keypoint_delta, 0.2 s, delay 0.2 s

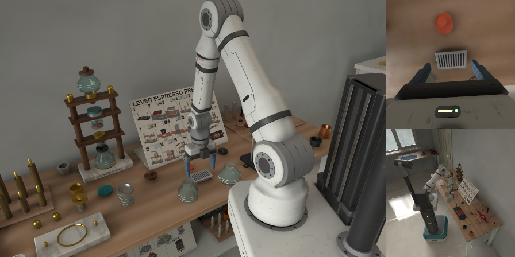R 14 674 910, 0 100 -1, 88 0 47, 101. Base. Camera 717, -1 47 88, 100 2 0

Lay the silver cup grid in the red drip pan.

R501522502500500501501499500 B500500500
